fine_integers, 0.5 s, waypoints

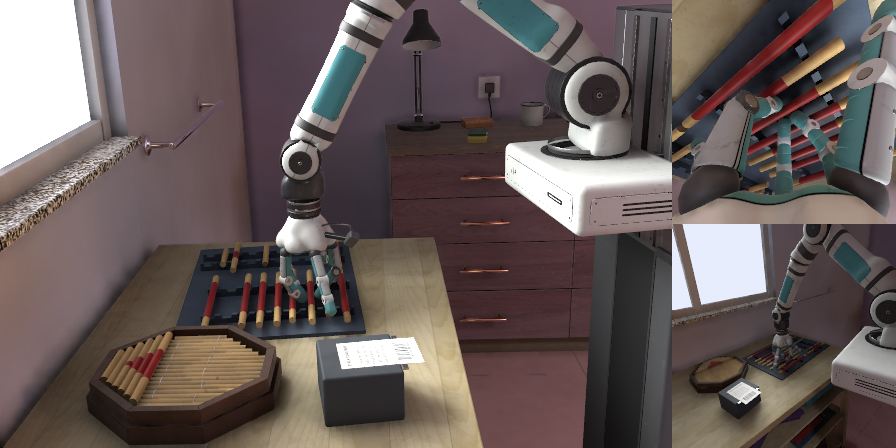R 547 -59 33, 0 0 -100, 100 -8 0, 18, tips 0 -17 146, 111 -36 131, 10 13 146, -10 14 147, -112 -36 130. Base. Camera 649 1249 588, -11 -94 -31, -99 13 -4
54697,-5924,3284,-23073,-21306,-16,1774,0,-1699,14624,11061,-3590,13126,1038,1330,14636,-973,1364,14675,-11183,-3588,13026,0,0,0

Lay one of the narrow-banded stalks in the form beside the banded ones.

54583,-5901,3002,-23071,-21312,-15,1633,0,-1599,14624,11261,-3690,12926,941,1221,14631,-860,1221,14652,-11346,-3629,12849,1,-2,0
